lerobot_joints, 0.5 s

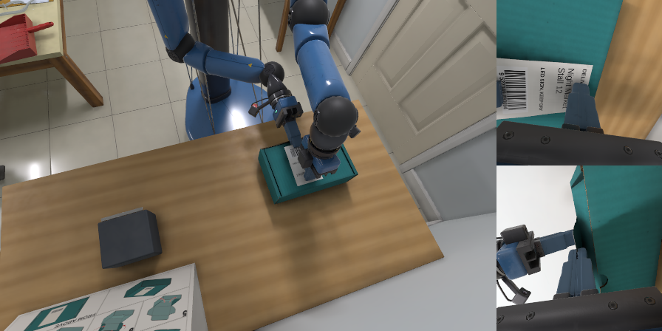R joints -33 -4 107 -69 -51 -24, 572 -95 92, 96 -25 -13, -12 3 -99, 0. L joints -31 54 51 -3 -94 -75, 667 -121 94, 20 -5 -98, 95 -25 20, 0. Torso joints 584. Base. Camera 731 -400 699, -27 24 -93, 54 84 6
{"right_j1.pos": -32.6, "right_j2.pos": -3.8, "right_j3.pos": 107.2, "right_j4.pos": -69.2, "right_j5.pos": -51.4, "right_j6.pos": -23.5, "right_grip.pos": 0, "left_j1.pos": -30.9, "left_j2.pos": 54.3, "left_j3.pos": 50.7, "left_j4.pos": -3.2, "left_j5.pos": -93.6, "left_j6.pos": -74.7, "left_grip.pos": 0, "t1.pos": 584.1, "forward.pos": 0.0, "left.pos": 0.0, "turn_left.pos": 0.0}

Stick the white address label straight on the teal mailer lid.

{"right_j1.pos": -32.2, "right_j2.pos": -3.7, "right_j3.pos": 107.5, "right_j4.pos": -68.6, "right_j5.pos": -51.3, "right_j6.pos": -24.3, "right_grip.pos": 14, "left_j1.pos": -30.8, "left_j2.pos": 54.1, "left_j3.pos": 48.6, "left_j4.pos": -3.1, "left_j5.pos": -91.3, "left_j6.pos": -74.7, "left_grip.pos": 0, "t1.pos": 583.8, "forward.pos": 0.0, "left.pos": 0.2, "turn_left.pos": 0.0}
